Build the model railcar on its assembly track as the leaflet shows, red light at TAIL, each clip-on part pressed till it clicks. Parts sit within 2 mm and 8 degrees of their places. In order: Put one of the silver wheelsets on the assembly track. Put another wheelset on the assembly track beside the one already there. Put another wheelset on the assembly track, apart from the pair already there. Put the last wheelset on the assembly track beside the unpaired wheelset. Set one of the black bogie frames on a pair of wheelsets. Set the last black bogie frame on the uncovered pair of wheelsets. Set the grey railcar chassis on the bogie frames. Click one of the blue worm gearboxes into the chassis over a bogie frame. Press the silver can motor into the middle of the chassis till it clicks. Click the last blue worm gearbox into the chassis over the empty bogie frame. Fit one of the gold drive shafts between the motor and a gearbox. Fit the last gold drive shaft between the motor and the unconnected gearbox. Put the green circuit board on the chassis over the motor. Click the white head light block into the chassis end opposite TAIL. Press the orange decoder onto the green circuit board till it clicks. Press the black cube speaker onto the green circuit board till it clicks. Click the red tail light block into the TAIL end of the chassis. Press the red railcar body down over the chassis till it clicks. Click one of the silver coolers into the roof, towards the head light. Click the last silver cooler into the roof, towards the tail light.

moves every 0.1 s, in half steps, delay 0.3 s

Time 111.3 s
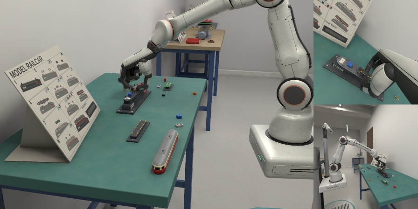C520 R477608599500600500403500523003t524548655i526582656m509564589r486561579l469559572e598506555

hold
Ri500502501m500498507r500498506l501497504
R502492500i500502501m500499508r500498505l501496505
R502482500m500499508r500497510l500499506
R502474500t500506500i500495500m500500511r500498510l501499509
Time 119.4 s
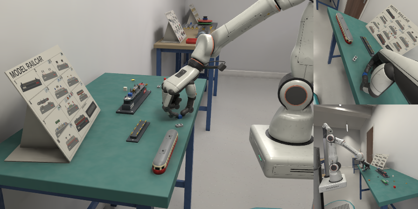C520 R521619552500600500410500455001t524550654i526581656m509562603r486557592l470556583e631501540

R488444519500512500500t501506498m500500496r500500496
R474434541500518500500i501494497m500500496r500501496l500501497
R463438561500524500500t501507497m500500496r499501496l500501497
R454448574500526498500m500500496r499501496l500501497
R451458582500526500500m500500496r499501496l500501497
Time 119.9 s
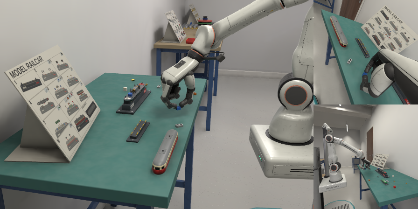C520 R519609555499600500408500461001t524550655i526581657m509562597r486557586l470557577e635501539

R447468586500526500500
R445476587502526500500m500501497r500502498l500501498
R444484589502526502500
R446488589502526502500
R446494591502526502500m500501499r500502499
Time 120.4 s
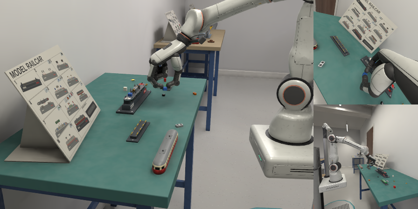C520 R506597575501600499401500485001t524550655i526581657m509562591r486558581l469558573e627501541

R444500589502526502500
R446506589504526502500
R449514584504526502500
R452522578504524504500
R463528561502518504500
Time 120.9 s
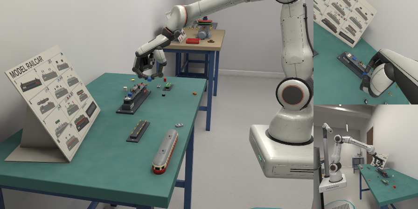C520 R491595600501600498400501509001t524550655i526581657m509564589r486561580l469559572e611502551

R478528537502510504500
R490522517
R496510504
hold
hold
